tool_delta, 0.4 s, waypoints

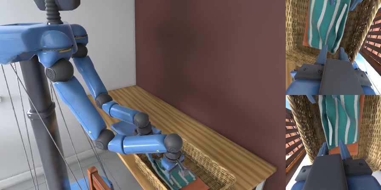R 137 701 704, 7 96 26, 80 -21 57, 39. L 58 698 813, 30 95 -7, -80 21 -57, 39. Base. Camera 805, 0 39 92, 100 0 0

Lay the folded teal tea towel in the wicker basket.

R493519471504500501500 L498477473496500499500 B500499499
